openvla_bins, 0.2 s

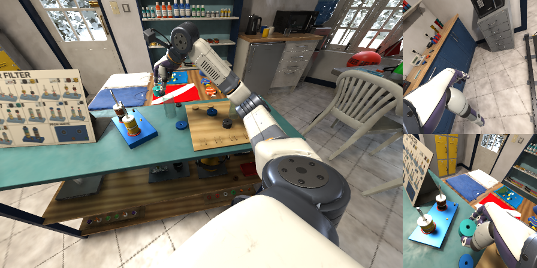R -175 -188 557, -29 83 48, -58 -55 60, 25, tips 15 19 124, 15 74 125, 6 45 63, -10 42 56, -22 42 51. L -569 552 -223, 0 72 69, 64 -53 55, 96, tips 15 12 123, 21 -106 124, 4 -106 125, -13 -107 122, -28 -104 102. Base. Head -43 44. Camera 447, 0 -72 -69

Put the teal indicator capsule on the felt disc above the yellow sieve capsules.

98 134 106 127 129 127 27 128 128 128 128 128 128 128 128 128 128 128 128 128 128 128 128 128 128 128 128 128 255 128 128 128 128 128 128 128 128 128 128 128 128 128 128 128 128 128 128 128 128
